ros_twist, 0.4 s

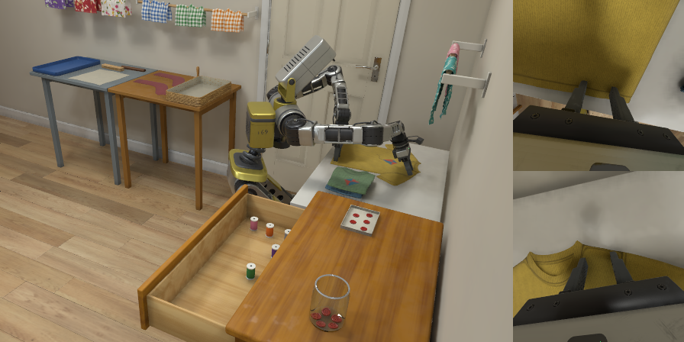R 594 -208 777, 42 -22 -88, -47 -88 0, 42. L 300 -52 775, 0 0 -100, -47 -88 0, 42. Base. Camera -373 -1822 1644, 14 87 -46, 99 -14 5

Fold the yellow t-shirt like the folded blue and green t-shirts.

right_twist: {linear: {x: 0.000, y: 0.000, z: -0.003}, angular: {x: 0.00, y: -0.01, z: 0.00}}
right_gripper: {position: 0.036}
left_twist: {linear: {x: 0.000, y: 0.000, z: -0.002}, angular: {x: 0.00, y: 0.00, z: 0.00}}
left_gripper: {position: 0.036}
cmd_vel: {linear: {x: 0.000, y: 0.000}, angular: {z: 0.000}}
